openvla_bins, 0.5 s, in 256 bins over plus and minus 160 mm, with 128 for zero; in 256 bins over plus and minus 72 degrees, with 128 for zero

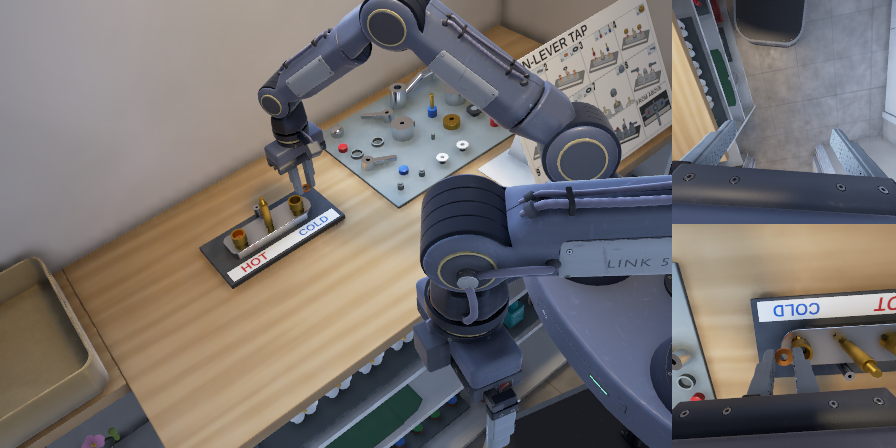R -65 -82 1338, 15 69 71, -78 52 -34, 20. L 130 161 652, 14 69 71, 35 64 -69, 110. Base. Camera 974, -14 -69 -71

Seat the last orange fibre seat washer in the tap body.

113 142 137 129 129 130 37 128 128 128 128 128 128 255 128 128 128
